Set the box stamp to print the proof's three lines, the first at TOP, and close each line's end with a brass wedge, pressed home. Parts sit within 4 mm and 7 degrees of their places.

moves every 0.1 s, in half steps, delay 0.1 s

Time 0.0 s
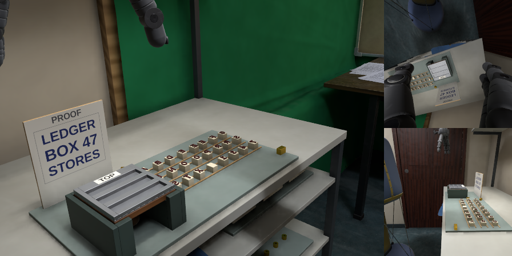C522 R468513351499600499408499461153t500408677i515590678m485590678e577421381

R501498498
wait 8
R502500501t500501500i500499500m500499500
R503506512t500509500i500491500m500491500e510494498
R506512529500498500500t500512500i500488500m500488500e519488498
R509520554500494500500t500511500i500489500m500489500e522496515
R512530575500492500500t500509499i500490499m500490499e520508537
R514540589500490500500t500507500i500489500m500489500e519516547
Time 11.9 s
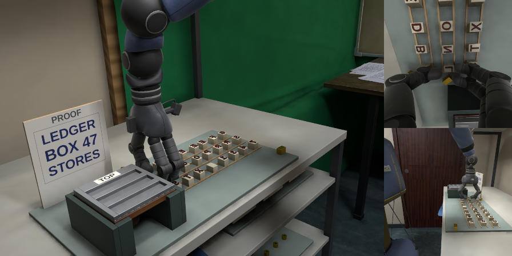C522 R474598424499600500562500422023t500477658i515521660m485522660e573462436

Rt500504500i500496500m500496500
Rt500505500i500495500m500495500
Ri500495500m500495500
R500498496t500504500i500495500m500495500
Rt500499500i500499500m500500499
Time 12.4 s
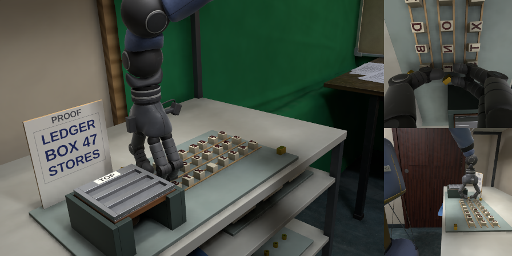C522 R474598424499600500562500422014t500481659i515518661m485516660e573462436

Rt500500498i500498498m500500499
Rt500501498i500498498m500500499
Rt500503499i500497499m500498500
R499496497
Ri500497499
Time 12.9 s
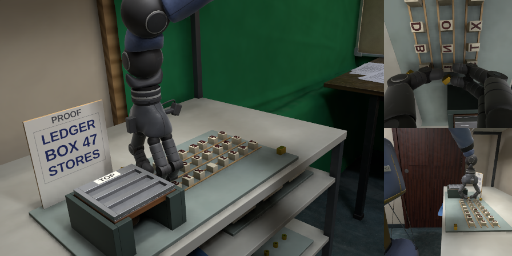C522 R474598424499600500562500422013t500481658i515518660m485515659e573462436

Rt500503499i500496498m500499500
R499494497m500499500
R499482497i500495498
R499462497501500498500
R498438492498500495500
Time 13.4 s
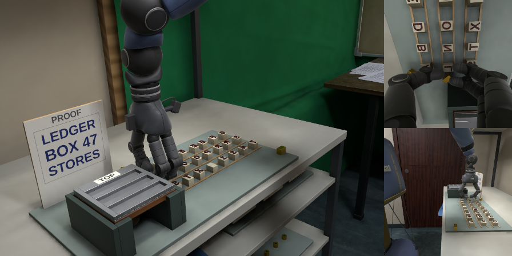C522 R474595424499600500562500422013t500481659i515518661m485514659e574460435

R492418482497500489500e481456464
R481414460495500484500e456452451
R472420439494498481500e438458443
R468440425494498481500e428472445
R468460421493500483500e428484449
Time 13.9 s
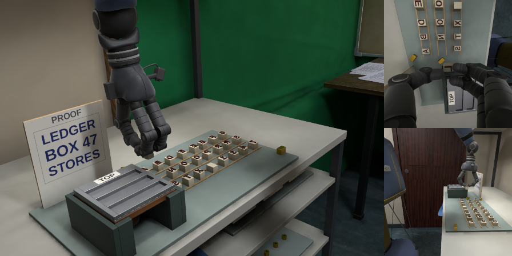C522 R470575412512599495562489423012t500481659i515518661m485514659e563449422

R472482430495500488500e439496462
R480500446498500492500e454506475
R489514469e470514493
R495518488498500499500e484518505
R499512497
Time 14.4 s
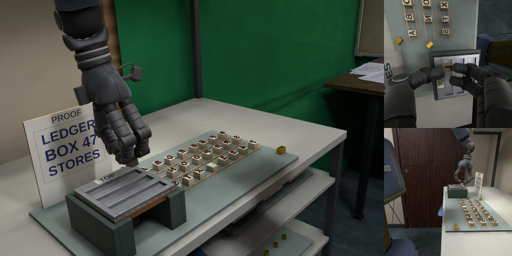C522 R465575401518598493561483423012t500481659i515518661m485514659e554449416

hold
R500498496
hold
hold
R502500496504500500500
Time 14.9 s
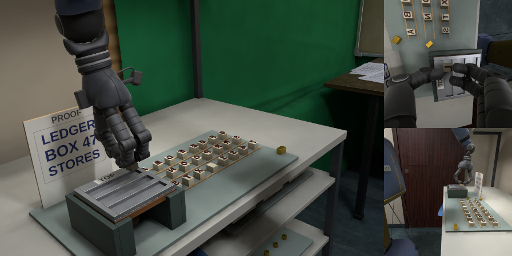C522 R465576401518598493561483423012t500481659i515518661m485514659e553450417

R502502496506500501500
R502504496
R503506499
R502506501
R502504501502500501500
